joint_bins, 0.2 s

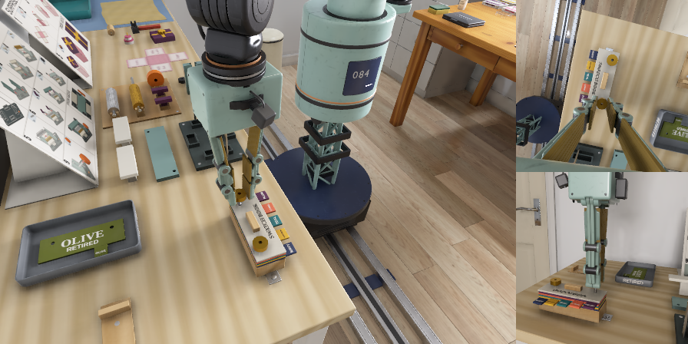R joints 49 44 110 0 26 -54, 507 -557 99, 0 0 -100, 8 -100 0, 25. Torso joints 157. Camera 933 -697 552, -68 28 -68, 38 93 1

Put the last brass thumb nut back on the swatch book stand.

128 129 128 128 127 128 23 128
